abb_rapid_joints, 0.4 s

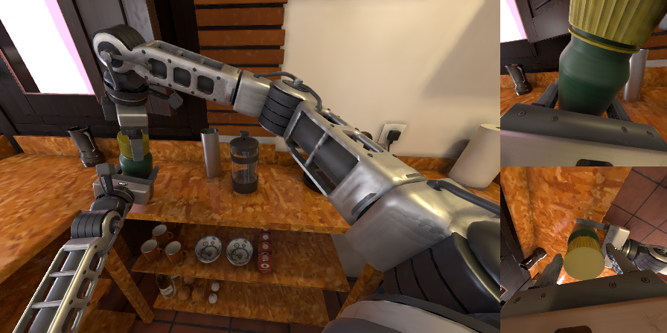R joints 104 23 -81 71 -98 87 146, 601 -102 246, 42 9 -90, -90 16 -41, 80. L joints 41 -9 -31 69 -165 15 -20, 663 -101 149, 83 -56 7, -51 -79 -33, 71. Torso joints 417. Camera 110 -58 415, 66 -55 -50, -64 -77 0
T_ROB_R: MoveAbsJ [104.2,22.7,-80.9,70.7,-97.6,87.2,146.3], vmax, fine, tool0;
T_ROB_R: g_MoveTo 80.1;
T_ROB_L: MoveAbsJ [41.3,-8.6,-31.0,69.2,-164.6,14.8,-19.5], vmax, fine, tool0;
T_ROB_L: g_MoveTo 71.1;
Set_torso [417.1];

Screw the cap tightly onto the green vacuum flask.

T_ROB_R: MoveAbsJ [108.4,25.4,-80.5,75.0,-94.2,90.7,148.3], vmax, fine, tool0;
T_ROB_R: g_MoveTo 107.9;
T_ROB_L: MoveAbsJ [42.2,-9.1,-30.1,68.3,-160.7,16.5,-22.8], vmax, fine, tool0;
T_ROB_L: g_MoveTo 61.2;
Set_torso [418.0];
